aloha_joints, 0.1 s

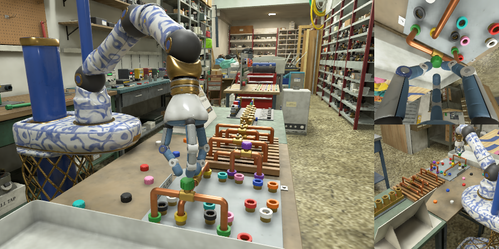R joints 16 52 -32 66 18 50 -44, 582 -395 123, 13 -30 -94, 99 2 13, 23, tips 0 -19 147, 17 9 147, -18 10 147. Torso joints 592. Base. Camera 734 -857 338, -30 92 -24, 95 31 -1
[0.286, 0.907, -0.555, 1.160, 0.321, 0.881, -0.761, 0.16, 0.000, -0.019, 0.147, 0.017, 0.009, 0.147, -0.018, 0.010, 0.147, 0.592, 0.000, 0.000, 0.000]

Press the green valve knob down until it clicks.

[0.420, 1.015, -0.492, 0.876, 0.359, 1.158, -0.783, 0.08, 0.000, -0.013, 0.147, 0.012, 0.006, 0.147, -0.013, 0.007, 0.147, 0.592, 0.000, 0.000, 0.000]
